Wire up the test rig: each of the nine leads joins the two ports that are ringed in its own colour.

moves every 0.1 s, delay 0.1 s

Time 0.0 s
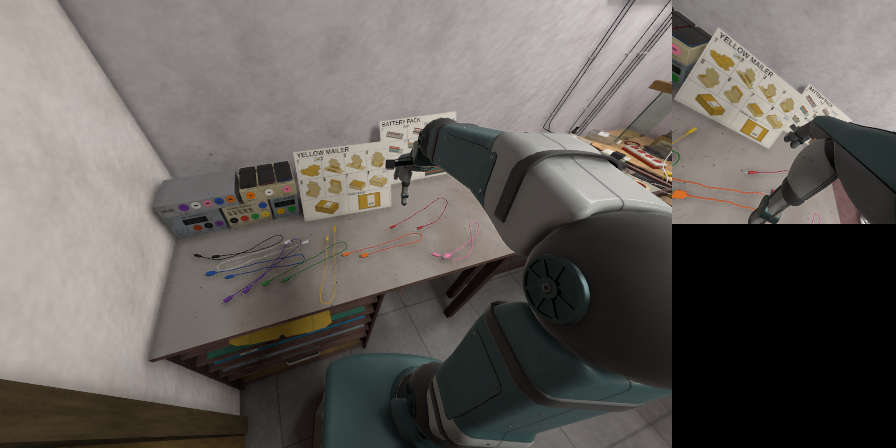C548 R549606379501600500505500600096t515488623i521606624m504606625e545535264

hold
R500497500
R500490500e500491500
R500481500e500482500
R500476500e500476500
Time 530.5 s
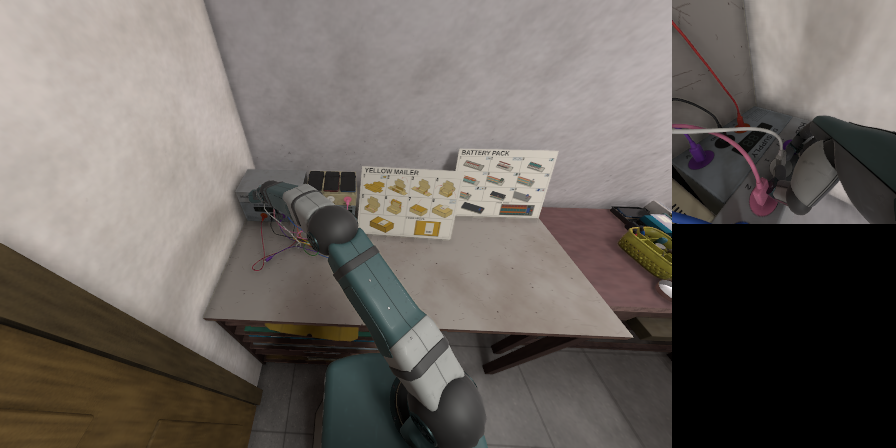C548 R430655428514562577401512508005t520533606i518560606m507545563e499585321

R501503502t499499500i499501500
R502503499t499496501i498503500
R501499494499500500500t499494501i499505500
R499496485498500501500t500497500i499502500m500499503
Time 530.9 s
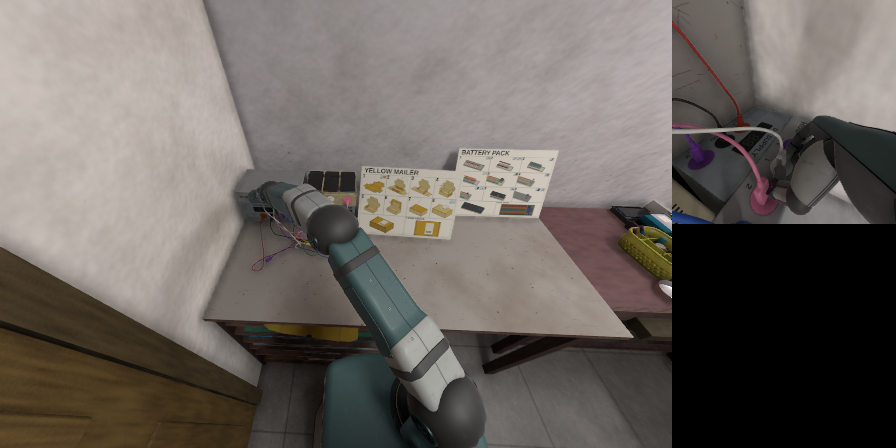C548 R430655427514562577401512508006t519532605i518562607m507545563e499584320

R497496471492504505500t500498500i499501500
R496499461485509509500m500499504
R498508461480514512500t499500501i500501501m500500505
R502518465477519514500m500500506
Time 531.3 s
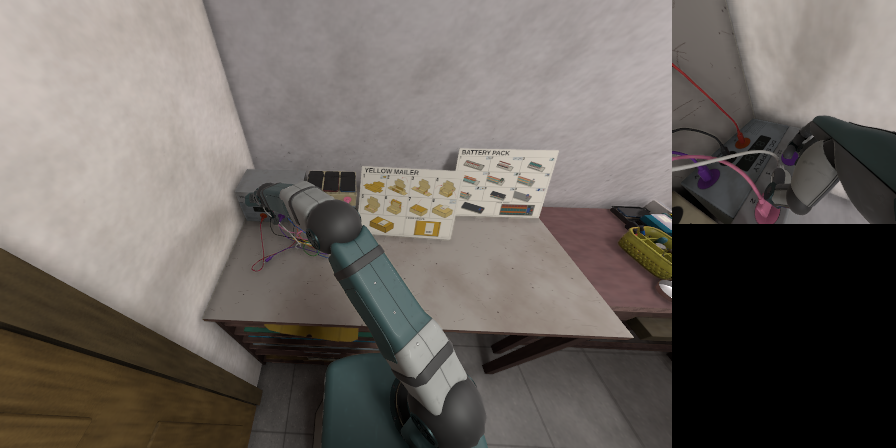C548 R429654416514571569401506513010t519528606i518564607m507544566e500576315

R506526465476521514500m500500506
R508531462476522513500t499500500i500501500
R510533458477523512500
R512536457478524512500
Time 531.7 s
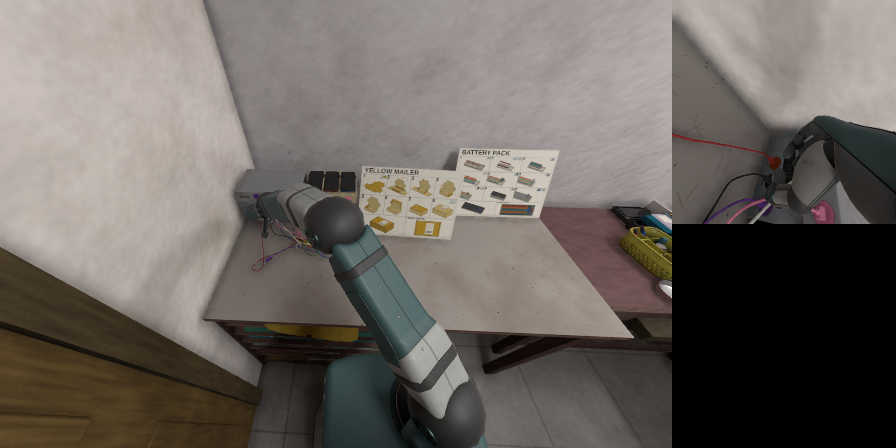C548 R430663402513589543407497536010t518529607i518565608m507543573e500572312

R513536459480524511500
R512534463482522511500m500500501
R509526472487518508500
R506517481491512505500
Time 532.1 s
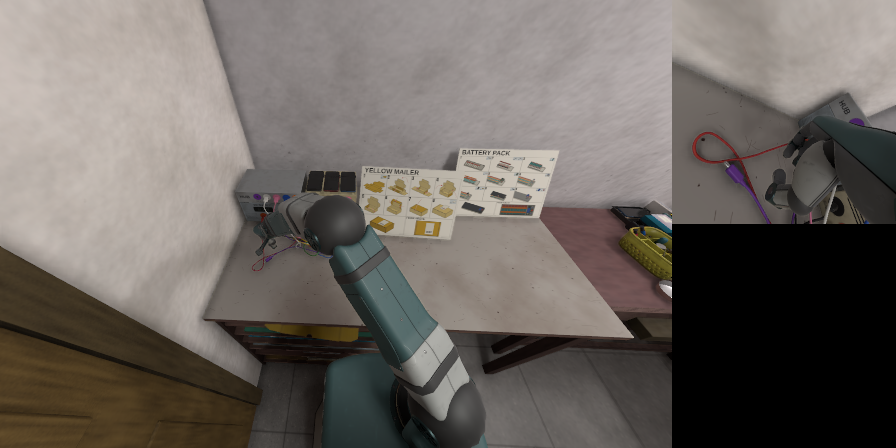C548 R435679382504600508427498568011t518529606i518566607m507543574e500570310

R503508491
hold
R500500500500500500500
hold
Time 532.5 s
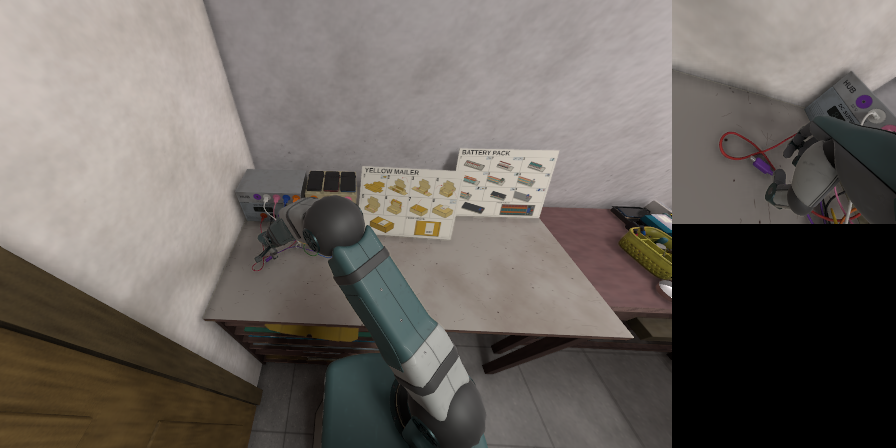C548 R437684377500600500435500576011t518529607i518566607m507543574e500570309

R500501499
R496505497503499503500t500503499i500498499m500500499
R493511495505499505500t500501500i499500500m499500500
R494517496504499504500t500502499i500498499m500500499
R498519498t500503500i500496501m500500501
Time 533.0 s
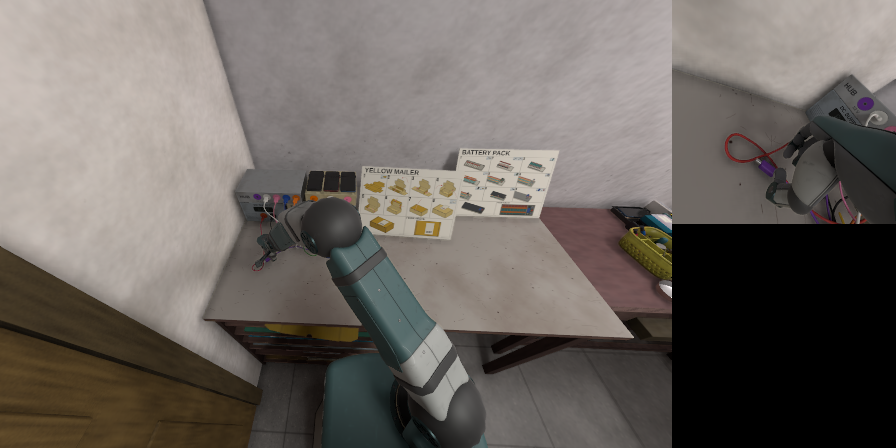C548 R435687376496600504434494575009t518530606i518565607m506543574e499571309

R500514500
R500506500t500503501i500496501
Rt500502500i501495500
R500500499t500502500i501495500
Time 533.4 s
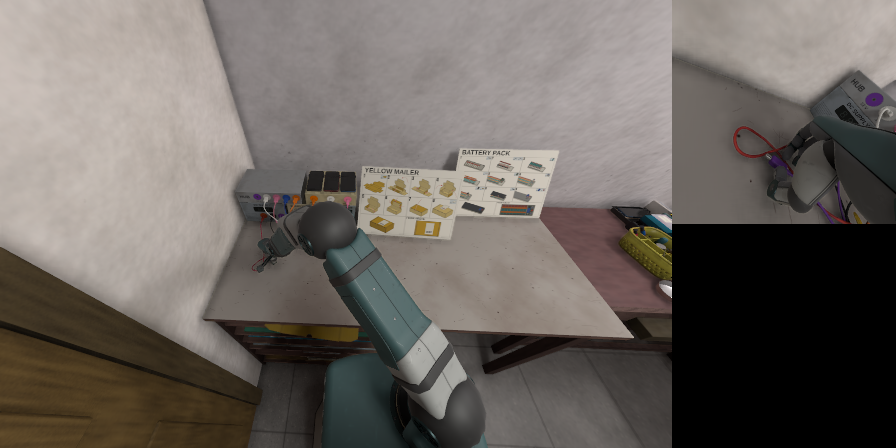C548 R435691376495600505434493575004t518533607i518561608m506543575e497574311

Rt500502500i501495500
Rt500498500i500499500
R500500500t500501499i500498498m500500498
Rt501504497i501496496m500500497
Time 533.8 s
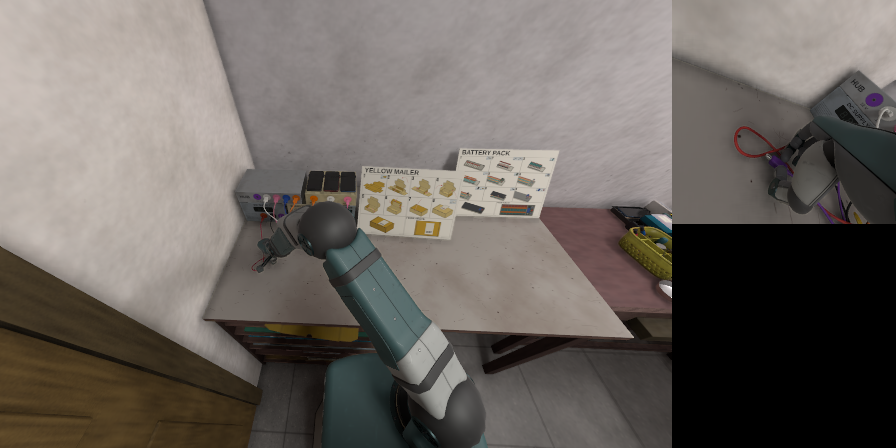C548 R434691376495600505434493575002t518533607i519557609m506543575e497574311

Rt501506497i501495497m500500497
Rm500500497
Ri500494498m500500497
R505500495i500495498m500500497
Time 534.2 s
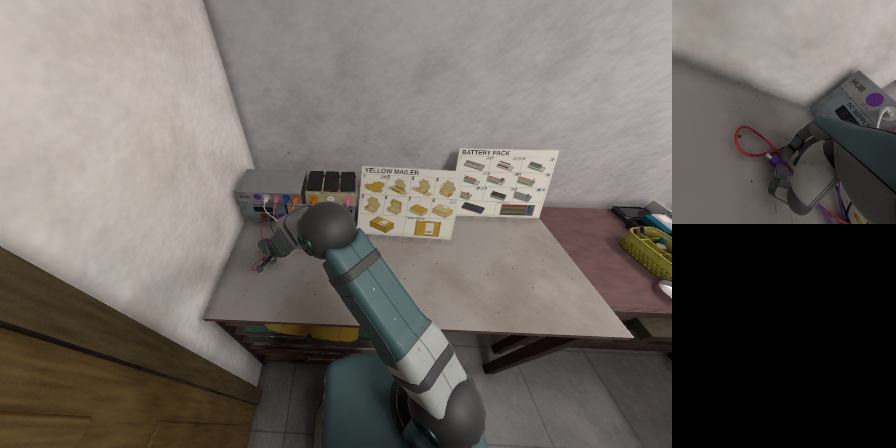C548 R434691376495600505434493575001t518534606i519557607m506543571e497574311

R512500489t500504498m500500497
R516500485497506504500i501496498m500500497
R516500485494513508500m500500497
R515501487490518511500t500503499m500500497
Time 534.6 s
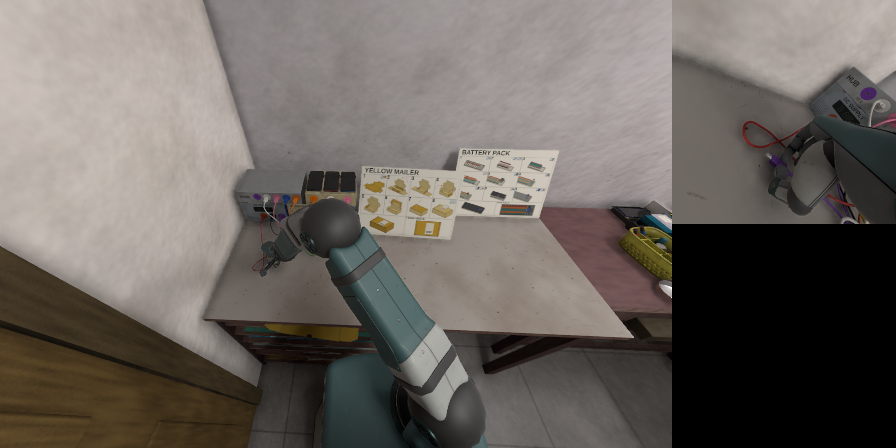C548 R439691371492600503438493578001t518534606i519557608m507544567e498571310

R513501488487521511500m500500497
R510503491487522513500m500501498
R506505494489522515500
R503505497492521517500
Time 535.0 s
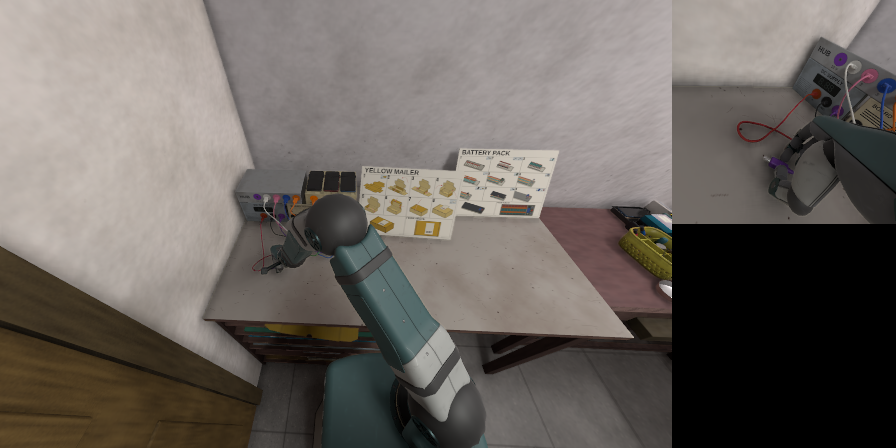C548 R443692366474596492465498593001t518534606i519557608m507544564e501568309

R502504499494520519500
R501503499496517518500
R501503499498513515500
R501502500499507509500
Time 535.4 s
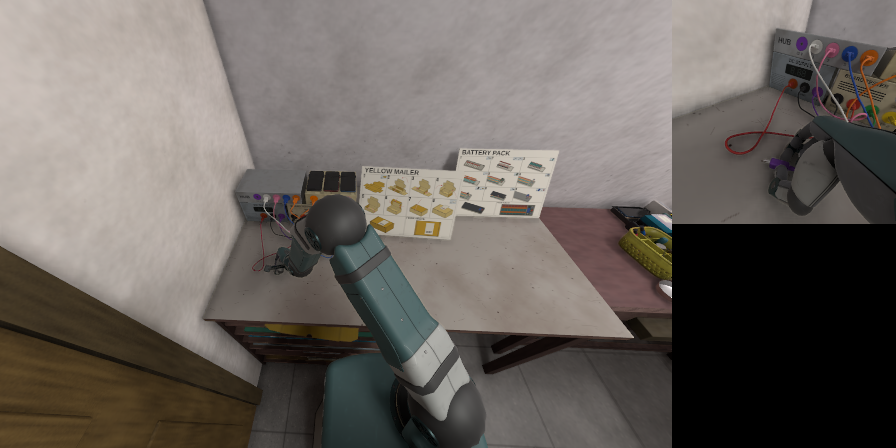C548 R442692366449586495490500600001t518534606i519557608m507544564e501570310

hold
hold
Rt500502499i500497499
Rt500501500i500499500
Rt500499500i500501500
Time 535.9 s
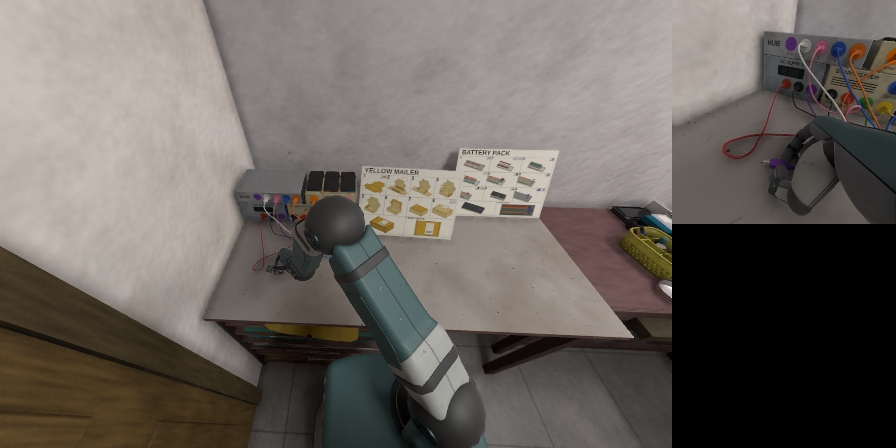C548 R442692366444583497494500600001t518534606i519557608m507544564e500571310

Rt500497501i500503500
Rt500496501i500503500
R499500500t500497500
Rt500499499
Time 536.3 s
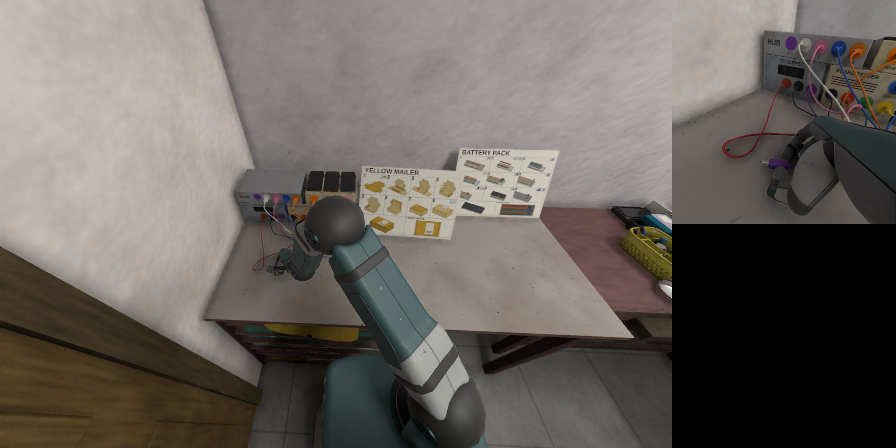C548 R442692366444583497494500600005t518532607i519559608m507544564e500571310

R500499500
hold
R500499500
R500499500
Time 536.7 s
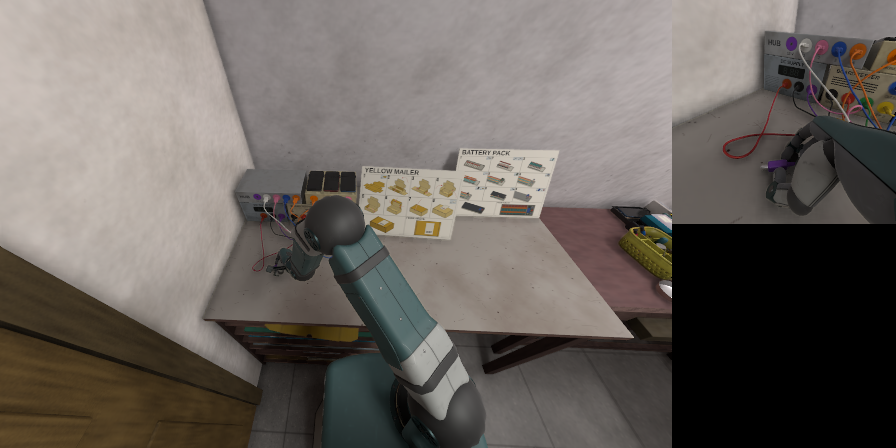C548 R442692366444583497494500600007t518530606i519560608m507544564e500571310

R499500500
R499501500t500503501i500496500m500499509
R499502500t500505501i500495500m500499511
Rt500505500i500494499
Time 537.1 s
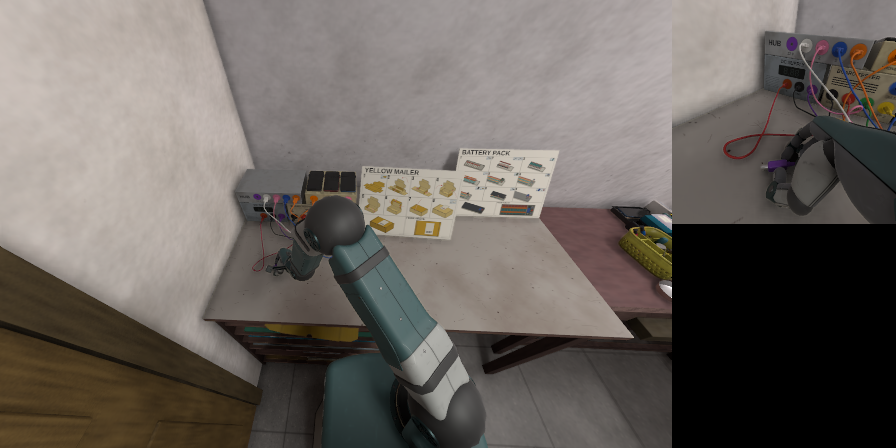C548 R442692366444583496494500600006t518531606i519560608m507544565e500571310

R500501499t500504497i501496497m500500503
Rt501513493i503488493m500500497
Rt502519489i504483488
Rt502516492i501485491m500500497
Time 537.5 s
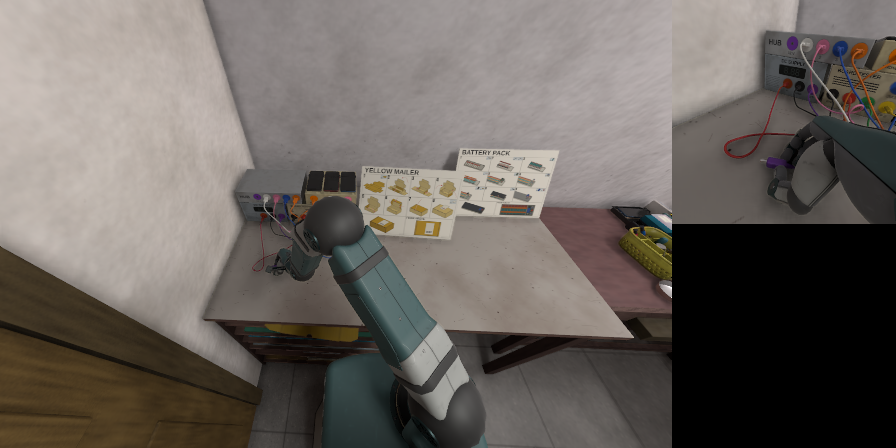C548 R442693366444583496494500600001t518534606i521556608m507543573e500571310

Rt501515492i497487492m500500497
Rt501511494i500489493m500500497
Rt501510494i502490493m500500497
Rt501509495i502491494m500500499
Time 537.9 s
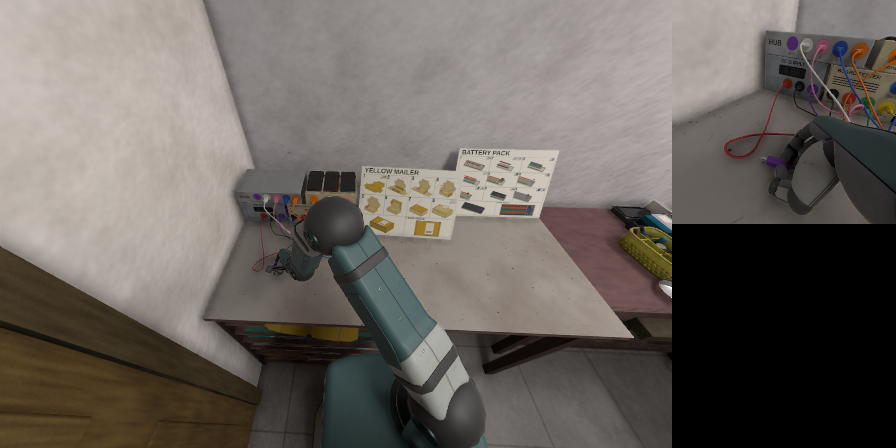C548 R442693366444583496494500600000t518535607i519557608m507543569e500571310

R500500500t501504497i501497497m500500502
Rt500499500i499504499m500500506
Rt499497501i498506500m500500506
Rt500496501i499506500
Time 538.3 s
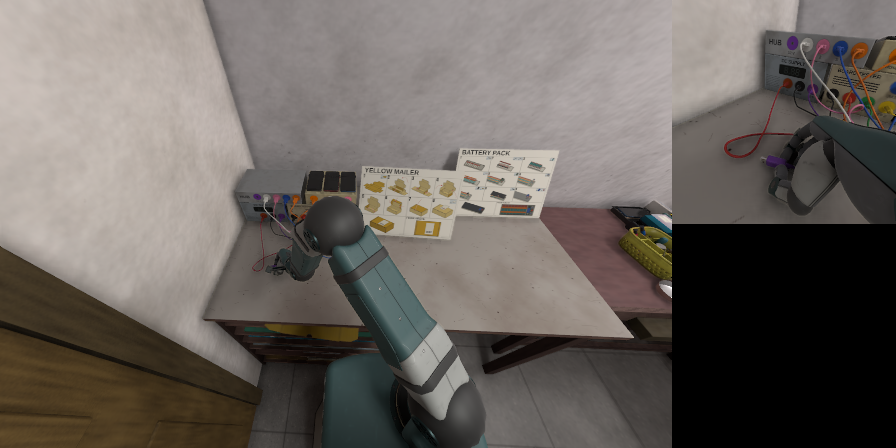C548 R442693366444583496494500600001t518535606i519558607m507543570e500571310

Rt500496501i499504500
Rt500497500i499501500
hold
hold
